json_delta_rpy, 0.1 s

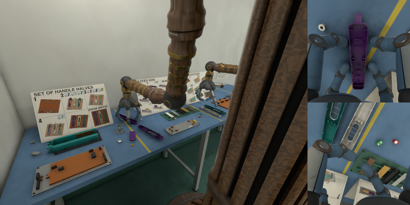R 557 -373 902, 0 0 -100, 18 98 0, 23, tips 0 -21 163, 146 0 157, 0 21 163, -146 0 157. L 643 269 818, 0 0 -100, -97 26 0, 76, tips 0 48 179, 47 0 179, 0 -47 179, -48 0 179. Base. Camera -261 475 1339, 84 -38 -39, -41 -91 2

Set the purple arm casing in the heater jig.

{}
